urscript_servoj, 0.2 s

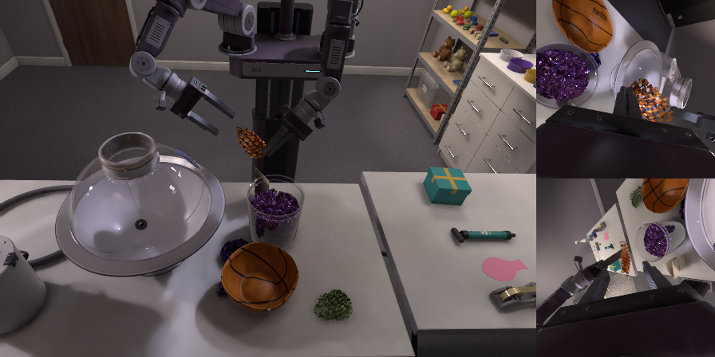R joints 31 55 76 46 81 -47, 481 -220 507, 7 78 -62, -5 -61 -79, 71. L joints -15 53 105 105 35 -74, 501 -81 418, 29 -66 -70, 4 -72 69, 1. Torso joints 946. Camera 1341 -133 1072, -74 5 -68, 3 100 4
servoj([0.5324, 0.9554, 1.3337, 0.8049, 1.4156, -0.8144]) # right
rq_move(90) # right
servoj([-0.2579, 0.9173, 1.8270, 1.8241, 0.6172, -1.2845]) # left
rq_move(252) # left
set_torso([0.946])

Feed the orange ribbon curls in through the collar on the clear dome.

servoj([0.5140, 0.9489, 1.3570, 0.8174, 1.3941, -0.8171]) # right
servoj([-0.2567, 0.9170, 1.8273, 1.8228, 0.6179, -1.2840]) # left
rq_move(247) # left
